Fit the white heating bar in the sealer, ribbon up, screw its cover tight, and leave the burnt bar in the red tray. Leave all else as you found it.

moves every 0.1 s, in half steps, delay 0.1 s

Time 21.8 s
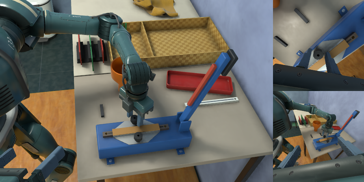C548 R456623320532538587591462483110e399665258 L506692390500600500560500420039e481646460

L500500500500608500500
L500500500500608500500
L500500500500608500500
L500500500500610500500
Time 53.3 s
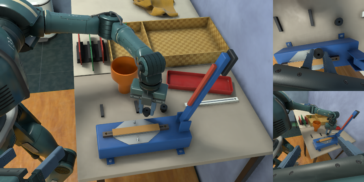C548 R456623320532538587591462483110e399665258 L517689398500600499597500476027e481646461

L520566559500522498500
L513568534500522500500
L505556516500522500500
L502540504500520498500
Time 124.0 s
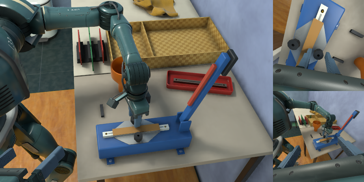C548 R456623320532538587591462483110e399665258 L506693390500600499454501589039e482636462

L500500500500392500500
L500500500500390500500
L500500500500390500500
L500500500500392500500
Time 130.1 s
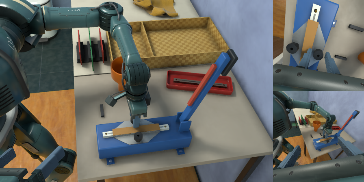C548 R456623320532538587591462483110e399665258 L506693390500600500467500594039e482637462

L500500500500394500500
L500498500500394500500
L500500500500394500500
L500500500500394500500
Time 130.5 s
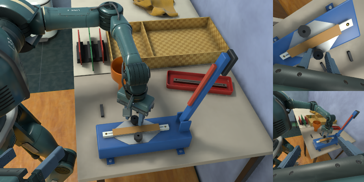C548 R456623320532538587591462483110e399665258 L506693390500600500409500541039e482637462

L500500500500394500500
L500500500500394500500
L500500500500402500478
L500500500500438500500
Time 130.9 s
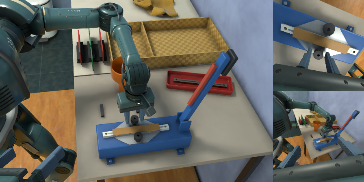C548 R456623320532538587591462483110e399665258 L506693390500600500407500463038e482638462

hold
hold
hold
L500500500500546500500
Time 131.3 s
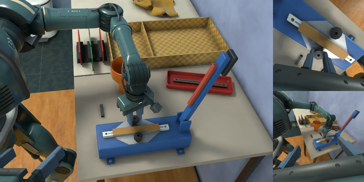C548 R456623320532538587591462483110e399665258 L506693390500600500415500447025e482638462

L500500500500590500500
L500500500500604500500
L500500500500606500500
L500500500500606500500
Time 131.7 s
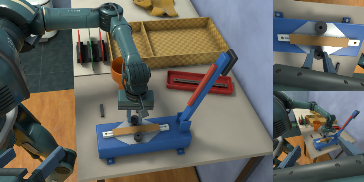C548 R456623320532538587591462483110e399665258 L506693390500600500400500508025e482638462

L498502500500606500500
L498502500500608500500
L498502500500604500500
L498502500500580500500
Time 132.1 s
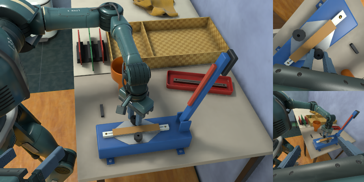C548 R456623320532538587591462483110e399665258 L506693390500600500435500576025e482637462

L500500500500462500500
hold
hold
hold
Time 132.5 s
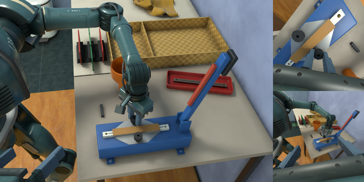C548 R456623320532538587591462483110e399665258 L506693390500600500431500573025e482637462

hold
L500500500500496500514
hold
L500500500500498500500
hold
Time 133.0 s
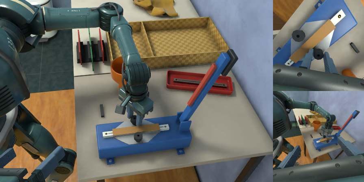C548 R456623320532538587591462483110e399665258 L506693390500600500430500572036e482637462

L500492500498500498500
L502478500496500496500
L496460496492500490531
L484446489487500483500
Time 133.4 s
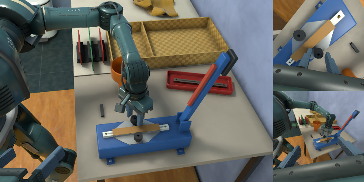C548 R456623320532538587591462483110e399665258 L506691390502600498430503572039e482636463

L465440481485500477500
L445442472483498477500
L435450470483498477500
L439458472485500477500
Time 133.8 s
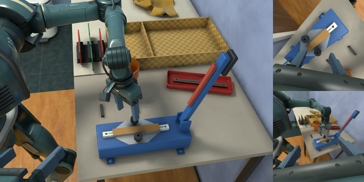C548 R456623320532538587591462483110e399665258 L498678386517598487432521570069e481632467

L453470476487500481500
L469480483490500488500
L482488491494502494500
hold
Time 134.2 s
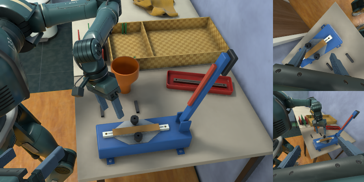C548 R455623320532538587591462483110e399665258 L488671381531592478436538567070e481629467

L498500500
hold
hold
hold
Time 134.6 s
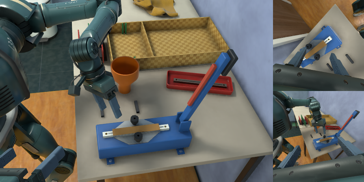C548 R456623320532538587591462483110e399665258 L487670381532592476437539567070e481629467

hold
hold
hold
hold
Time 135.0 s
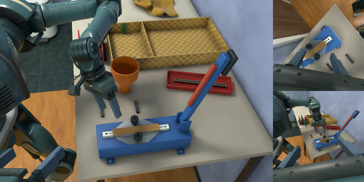C548 R456623320532538587591462483110e399665258 L487671381531592476437539567070e481629467

hold
hold
hold
hold
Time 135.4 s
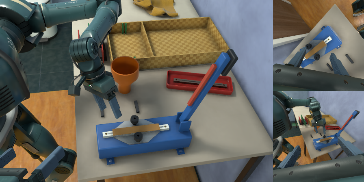C548 R456623320532538587591462483110e399665258 L487671381531592476437539567070e481629467

done
